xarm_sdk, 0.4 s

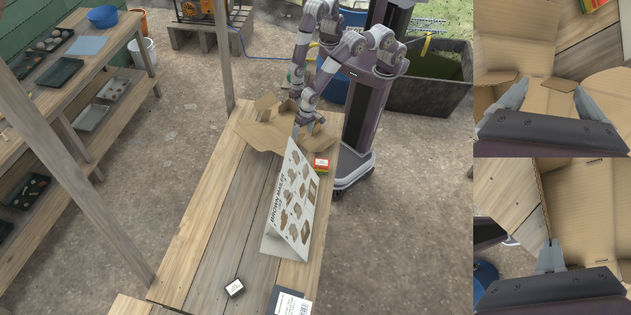R 422 -28 67, -2 19 -98, 100 3 -1, 3. L 558 132 80, 13 0 -99, 99 -2 13, 89. Base. Camera 1428 930 1288, -33 -56 -76, -80 59 -8
right.set_servo_cartesian([422.2, -27.8, 67.0, -179.2, -11.2, 91.4])
right.set_gripper_position(24)
left.set_servo_cartesian([558.3, 131.5, 80.2, 172.7, -0.3, 88.9])
left.set_gripper_position(802)
base.move(0.0, 0.0, 0.0)

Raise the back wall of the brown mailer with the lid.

right.set_servo_cartesian([423.7, -26.9, 63.8, -179.7, -11.0, 89.7])
right.set_gripper_position(0)
left.set_servo_cartesian([519.4, 130.6, 87.6, 177.8, -0.1, 88.8])
left.set_gripper_position(610)
base.move(-0.1, 0.0, 0.0)
